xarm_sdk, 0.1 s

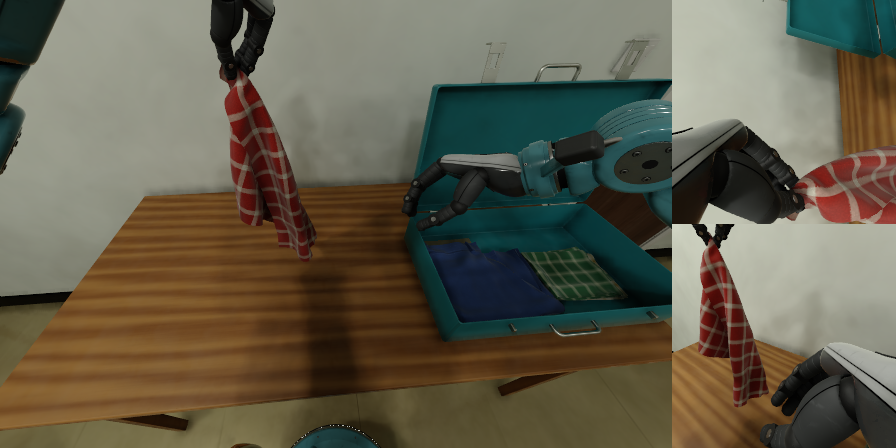R 416 -125 346, -21 61 -77, 95 33 0, 20, tips 15 29 124, 21 64 125, 4 65 125. L 536 136 512, 29 41 -86, -82 58 0, 0, tips 15 -37 125, 22 -50 125, 4 -51 126. Base. Head 0 46. Camera 152 0 596, 70 0 -72, 0 -100 0
right.set_servo_cartesian([415.6, -124.8, 346.2, -179.7, -40.0, 108.8])
right.set_gripper_position(178)
right.move_thumb(14.9, 29.3, 124.1)
right.move_index(21.0, 64.0, 125.2)
right.move_middle(4.2, 64.6, 125.1)
left.set_servo_cartesian([536.0, 136.5, 512.0, -179.8, 30.2, -125.1])
left.set_gripper_position(0)
left.move_thumb(14.7, -36.8, 125.0)
left.move_index(21.8, -50.4, 125.4)
left.move_middle(4.1, -51.0, 125.5)
base.move(0.0, 0.0, 0.0)
head.move(0.0, 45.7)

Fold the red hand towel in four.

right.set_servo_cartesian([415.8, -124.8, 346.7, -179.7, -40.0, 108.8])
right.set_gripper_position(179)
right.move_thumb(15.0, 29.3, 125.0)
right.move_index(21.2, 64.9, 125.3)
right.move_middle(4.0, 65.3, 125.0)
left.set_servo_cartesian([536.1, 136.3, 512.5, -179.8, 30.2, -125.1])
left.move_thumb(16.4, -48.7, 121.2)
left.move_index(20.6, -42.7, 122.3)
left.move_middle(4.4, -47.8, 124.0)
base.move(-0.2, 0.0, 0.0)
head.move(0.0, 45.6)
